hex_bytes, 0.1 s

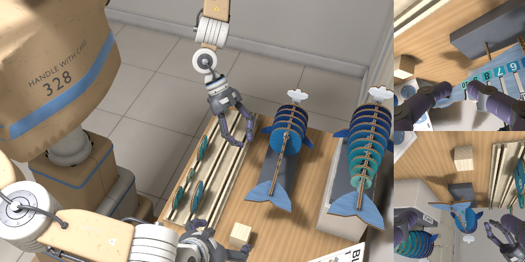R 59 799 458, 40 67 62, -84 0 55, 89, tips 0 -53 146, 0 53 146. L 130 856 780, 45 74 -50, 78 -6 62, 15, tips 0 16 146, 0 -15 147. Base. Camera 1007, 0 73 69, 100 0 0

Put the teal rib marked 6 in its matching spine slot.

8008008008008008004AA80080080080080080080D79680E89F7F789AE04800800800800800800800800800
